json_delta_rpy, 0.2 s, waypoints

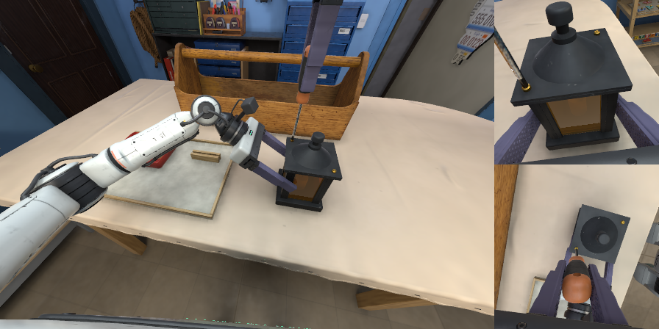R 497 -90 297, 0 0 -100, -100 2 0, 32. L 451 -93 84, -11 -81 -57, -99 14 0, 102. Base. Camera 150 5 416, 69 4 -72, 6 -100 0

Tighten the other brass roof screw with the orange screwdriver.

{"right": {"position": {"x": 1.0, "y": 0.1, "z": 1.0}, "rotation": {"roll": 0.0, "pitch": -0.1, "yaw": -0.2}, "grip": 0.00}, "left": {"position": {"x": -0.1, "y": -0.1, "z": 0.1}, "grip": 0.69}, "base": {"forward": -0.1, "left": 0.0, "turn_left": 0.0}}
